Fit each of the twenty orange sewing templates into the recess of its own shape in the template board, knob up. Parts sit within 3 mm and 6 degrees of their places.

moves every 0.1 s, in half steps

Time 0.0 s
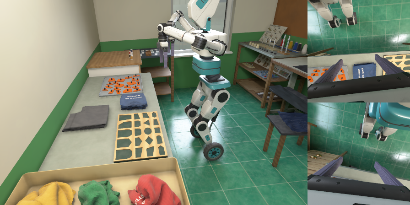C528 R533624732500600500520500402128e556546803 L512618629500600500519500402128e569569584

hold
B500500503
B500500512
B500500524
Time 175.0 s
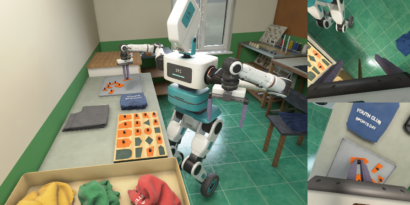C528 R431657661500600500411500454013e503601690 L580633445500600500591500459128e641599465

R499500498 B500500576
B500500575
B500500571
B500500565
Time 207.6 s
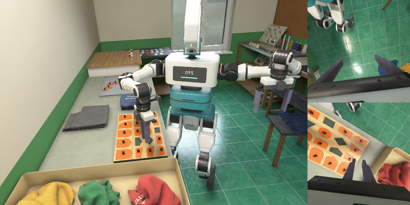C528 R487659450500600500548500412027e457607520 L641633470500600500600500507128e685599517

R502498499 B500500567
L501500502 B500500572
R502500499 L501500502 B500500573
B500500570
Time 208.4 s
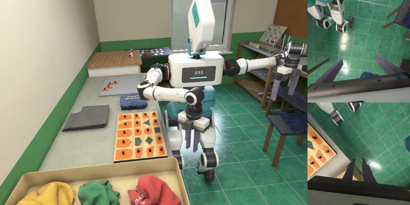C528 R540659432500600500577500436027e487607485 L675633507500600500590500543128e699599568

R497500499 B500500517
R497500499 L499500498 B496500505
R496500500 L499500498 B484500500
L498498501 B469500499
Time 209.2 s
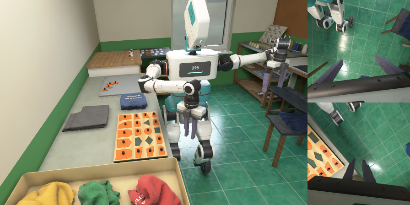C528 R539659458500600500578500438027e487607506 L673633535500600500589500545128e696599596

B466500500
B482500500
B496500496
B502500485
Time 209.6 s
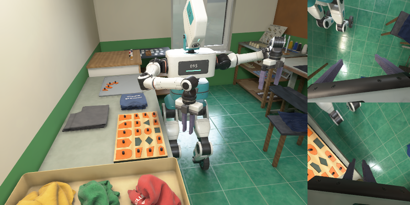C528 R537659465500600500578500437027e485607516 L672633541500600500590500544128e696599605

B502500470
L497500499 B501500456
R496498502 B500500444
B499500435
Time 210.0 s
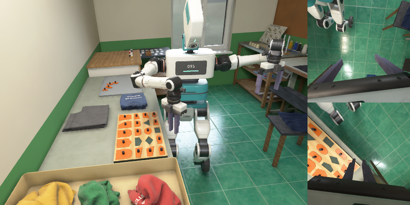C528 R516659469500600500568500426027e474607525 L661633524500600500595500531128e694598587

B499500430
L498498501 B499500428
R500502500 B500500430
B500500434
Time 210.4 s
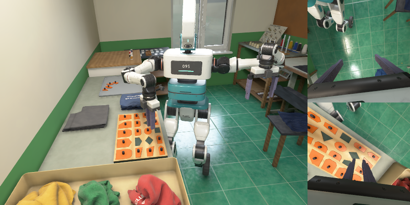C528 R487659481500600500550500414027e458607545 L640633505500600500600500509128e686598559

R500500500 B500500442
B500500452
B500500465
R502500499 B500500480
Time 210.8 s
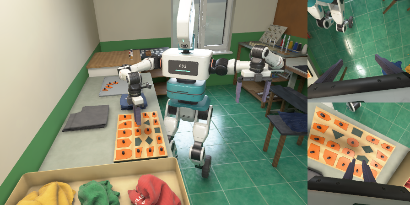C528 R470659491500600500539500408027e449607561 L625633495500600500600500496128e676598540

R504500498 L503500501
hold
L503500501
hold
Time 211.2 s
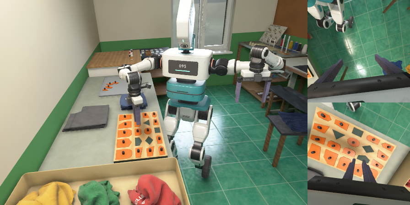C528 R471659491500600500538500408027e449607561 L625633495500600500600500496128e676599539

L500500500
hold
hold
R494508514500506500500
R486518531500512500500
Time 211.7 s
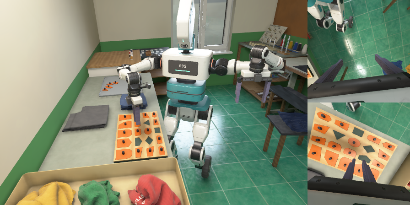C528 R470660493500600500535500406027e448608562 L625633495500600500600500496128e676599539

R475528557500520500500
R464530580500530500500
R455524603500538500500
R449514614502542499500
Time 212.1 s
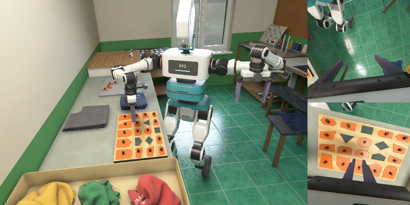C528 R461666512499600499513499401027e434613577 L625633495500600500600500496128e676599539

R447504620502544499500
R448500621502544499500
R448500621502544499500
R448500621504546498500
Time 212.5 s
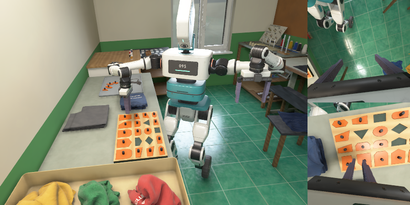C528 R450666538499600499480499402027e422614603 L625633495500600500600500496128e676599539

R448500621504546498500
R447500620502544499500
R447500620502544499500
R446500620502546499500
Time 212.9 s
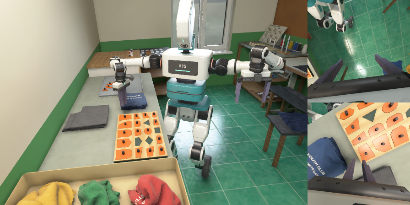C528 R439666564500600499448499414027e420612632 L625633495500600500600500496128e676599539

R447500620502546499500
R448500621502544499500
R447498620502544499500
R447498620502544499500e570478615
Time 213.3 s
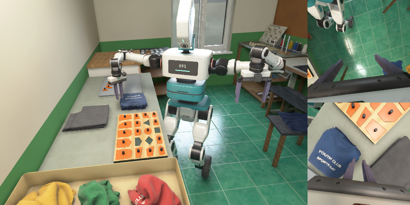C528 R427666590500600500422500437027e430604662 L625633495500600500600500496128e676599539

R447500620502544499500
R449500619500544500500
R449500619501544502500
R447500620503544501500e574488559
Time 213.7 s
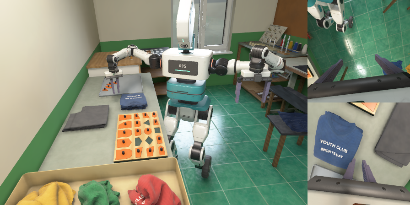C528 R416666616500600499406500466027e448600682 L625633495500600500600500496128e676599539

R447500618503544501500e565494546
R447500618502544499500e555496535
R447500618502544499500e547498528
R447500620503544501500
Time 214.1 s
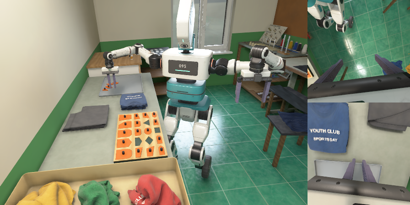C528 R405666642501600499400501499027e461600690 L625633495500600500600500496128e676599539

R447500620503544501500
R447500620501544502500
R447508618501544502500e506504504
R447518618503542501500e495508498
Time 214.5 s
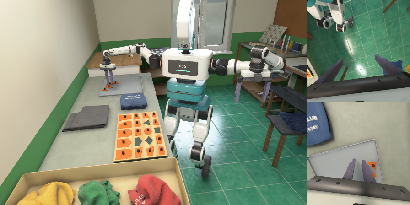C528 R394667668501600499405501532027e465599692 L625633495500600500600500496128e676599539

R448532612503540501500e481516494
R451540604503538501500
R459544585503532501500
R467544565504526503500
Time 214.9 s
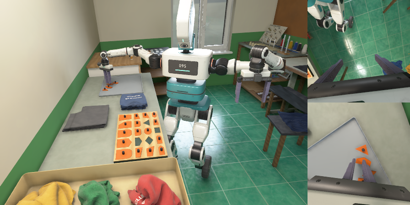C528 R385676690501600499417501556027e460603690 L625633495500600500600500496128e676599539

R476536543502516504500
R485524523501508502500
R491512509503504501500
hold
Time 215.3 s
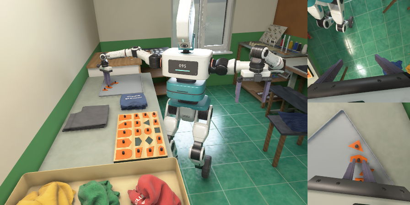C528 R382680694500600500421500561027e456605689 L625633495500600500600500496128e676599539

hold
hold
R500508500
R500518500
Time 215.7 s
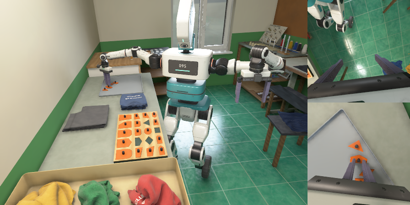C528 R382681694500600500421500561027e457605689 L625633495500600500600500496128e676599539

R500522500498500501500
R499520498
R500516500
R500510500500500500480
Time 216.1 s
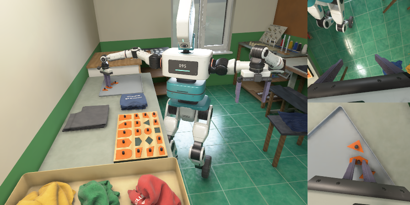C528 R382685694500600500421500561027e456607689 L625633495500600500600500496128e676599539

R500504500
hold
hold
hold
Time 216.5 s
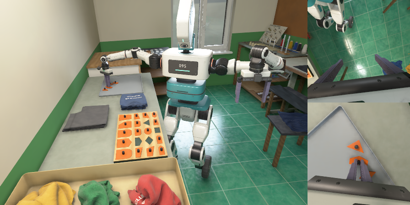C528 R382686694500600500421500561013e456607689 L625633495500600500600500496128e676599539

hold
R500498500
R500488500
R501474497
R505456487500496500500e509486505
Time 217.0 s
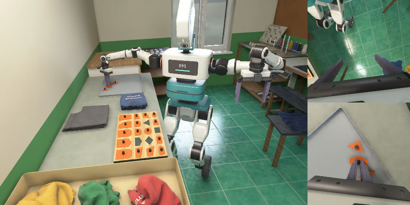C528 R382683694500600500421500561013e457606689 L625633495500600500600500496128e676599539

R513442471500490500500e518480509
R524434446500482500500e529472513
R534434421500476500500e529470513
R542446399499470498500e522478509
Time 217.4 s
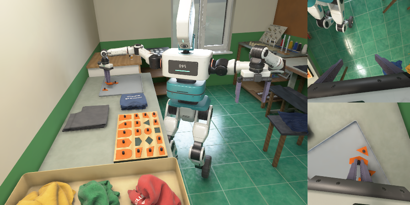C528 R387669683499600500414499551013e462601691 L625633495500600500600500496128e676599539

R547460388499464498500e513482505
R549480382499462498500e508492503
R551494381498464496500e497500499
R548502380496464497500
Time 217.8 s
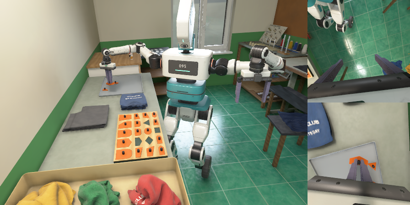C528 R397664658499600501403499526013e464598692 L625633495500600500600500496128e676599539

R547502379497462499500
R548502380499462498500
R548500380499462498500e455508476
R548500380499464498500
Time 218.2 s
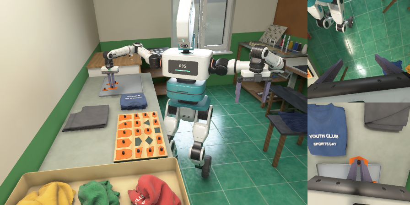C528 R408664633499600501400499498013e458598688 L625633495500600500600500496128e676599539

R548500380497464499500
R549502382499462498500
R549502382499462498500
R549500382497464499500
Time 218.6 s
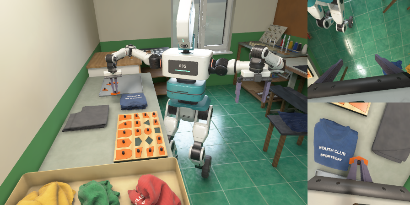C528 R418664607499600501405500470013e443600677 L625633495500600500600500496128e676599539

R549500382497464499500
R547500383499464498500
R547500383500464500500
R547500383498462501500
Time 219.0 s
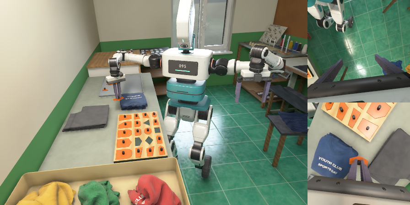C528 R428664581500600501416500445013e427606655 L625633495500600500600500496128e676599539

R547500383498462501500
R549500382499464498500e469530364
R548500380499464498500e483522366
R549500382498462501500
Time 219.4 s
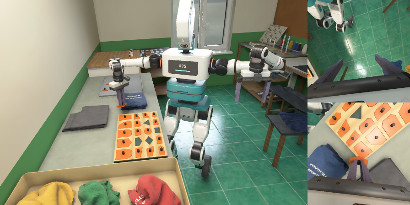C528 R439664555500600501435501424013e420613626 L625633495500600500600500496128e676599539

R548500385498462501500
R547500383498464501500
R549500382498464501500
R549500382497464499500e538490388
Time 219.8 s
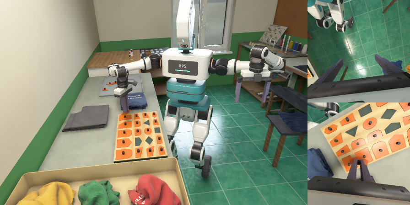C528 R449664530500600501458501409013e424616597 L625633495500600500600500496128e676599539

R547502383497464499500e547476392
R546508381496462500500e555480399
R546516381496462502500
R544530387496466502500
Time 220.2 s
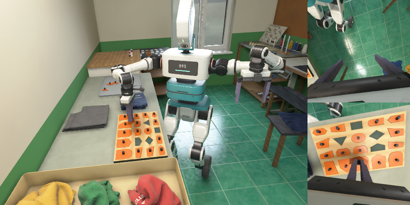C528 R460666505500600501485501401013e437612574 L625633495500600500600500496128e676599539

R542540395496468500500
R534546414497472499500
R525544434498478501500
R515536454496486502500
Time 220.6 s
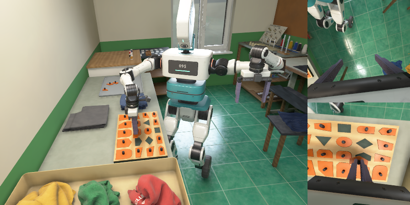C528 R468674486500600501506501400013e453613558 L625633495500600500600500496128e676599539

R506526472
R501516488497498499500
R500508496
hold
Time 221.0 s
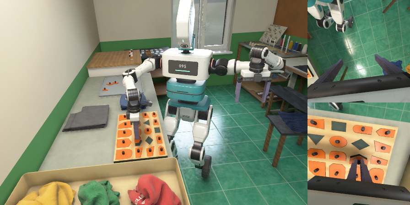C528 R469678482500600500509500400013e457614556 L625633495500600500600500496128e676599539

hold
hold
R501510502
R504520503500498500500
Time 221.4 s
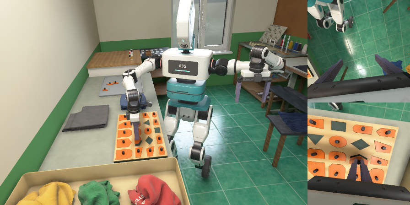C528 R469680482500600500509500400013e457615556 L625633495500600500600500496128e676599539

R504524503
R503522501
R500516500
R500510500
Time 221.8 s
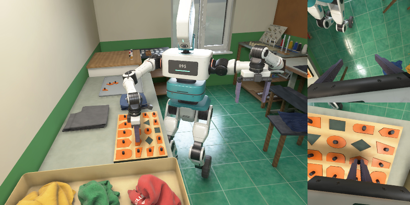C528 R470684482500600500510500401013e457617557 L625633495500600500600500496128e676599539

R500506500
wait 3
R500502500500500500515
hold
hold
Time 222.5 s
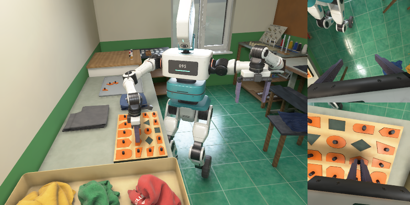C528 R470684482500600500510500401013e457617557 L625633495500600500600500496128e676599539

hold
hold
hold
R500496500
R498486501
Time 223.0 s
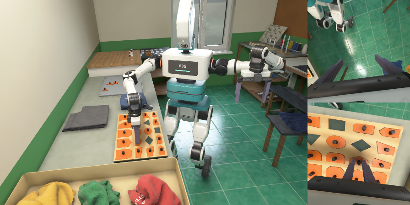C528 R470684482500600500510500401028e457617557 L625633495500600500600500496128e676599539

R497472504
R490456521
R482442540500502500500
R467438568502506499500
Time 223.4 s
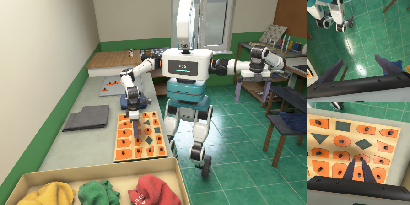C528 R467675487500600499509499400028e451614560 L625633495500600500600500496128e676599539

R457444590502508499500
R449460605502508499500
R447478613502508499500
R446492616502510499500
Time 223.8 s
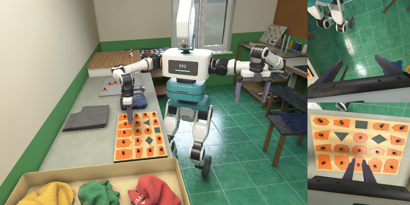C528 R457666508499600499504499400028e433612579 L625633495500600500600500496128e676599539

R447498618504510498500
R447500618504508498500
R446502616502508499500
R446502616502510499500
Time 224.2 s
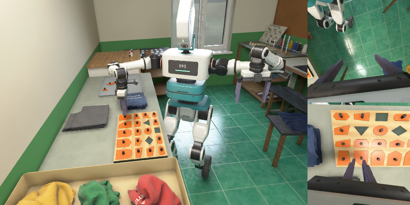C528 R445666533499600498497498400028e422613604 L625633495500600500600500496128e676599539

R446502616504510498500
R446500616504508498500
R446500616502508499500
R446500616503508501500
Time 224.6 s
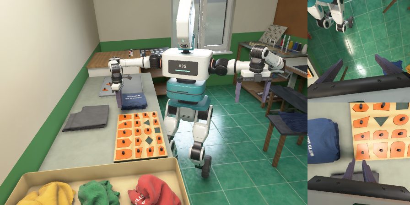C528 R434666558500600499490499400028e420611632 L625633495500600500600500496128e676599539

R446500616503508501500
R445500614502510499500
R447502613502510499500
R447500613502508499500
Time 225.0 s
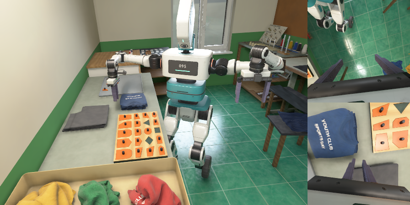C528 R422666583500600499483499401028e428606658 L625633495500600500600500496128e676599539

R446500616502508499500e559488593
R446500616502510499500
R447500613503510501500
R447500613503508501500
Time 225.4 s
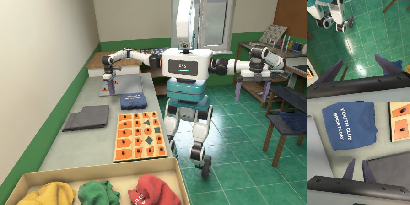C528 R410666608500600500477500403028e442603677 L625633495500600500600500496128e676599539

R445500614501508502500
R445500614501508502500e548496539
R445500614503508501500e539500530
R445500614502510499500e531502523
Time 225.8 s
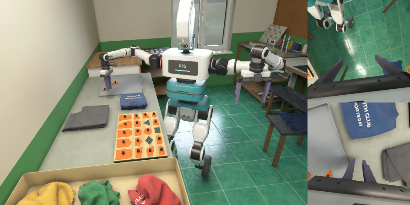C528 R399666633500600500471500404028e452602686 L625633495500600500600500496128e676599539

R445502614500510500500
R447508613501508502500
R446516611503508501500
R448530608503508501500e494508496
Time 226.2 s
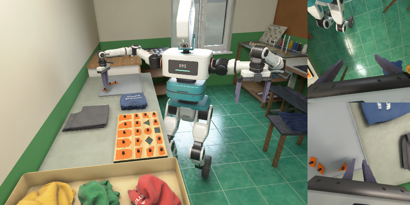C528 R387668658501600499465500406028e456602688 L625633495500600500600500496128e676599539

R451540600501508502500e488520495
R457544581502508504500
R467544563
R477536540503502501500
